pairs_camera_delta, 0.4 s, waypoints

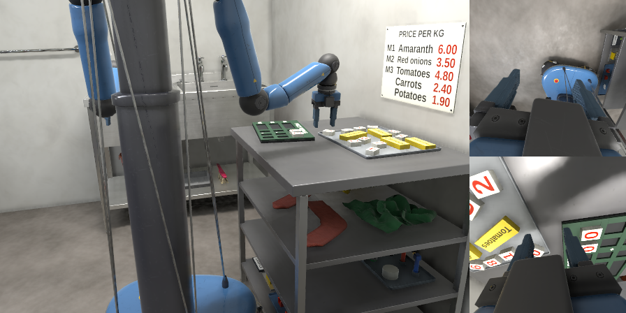R 340 -127 1451, 3 90 43, -99 7 -8, 54. L -496 -149 1652, 3 95 30, 100 -2 -6, 94. Base. Camera 1216, -3 -95 -30

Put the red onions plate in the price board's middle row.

R: position x=+129 y=-20 z=-56 rotation rx=-3.4 ry=-2.0 rz=-2.9 | L: position x=+0 y=+0 z=+0 | base forward=+0 left=+0 turn_left=+0.0
